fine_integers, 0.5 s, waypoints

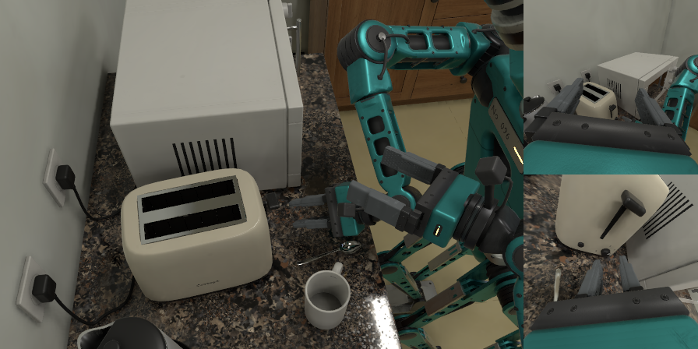R 483 31 992, 86 -28 -43, 9 -74 67, 32. L 401 160 1278, 74 -67 -7, -66 -70 -26, 94. Camera 571 535 1806, -2 -60 -80, -99 9 -4
48302,3143,99176,21761,5797,12026,3211,40142,15970,127799,18334,-10033,18949,9400

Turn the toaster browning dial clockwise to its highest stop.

53264,1459,94770,21570,5984,11896,3211,40136,15958,127796,18333,-10035,18948,9400
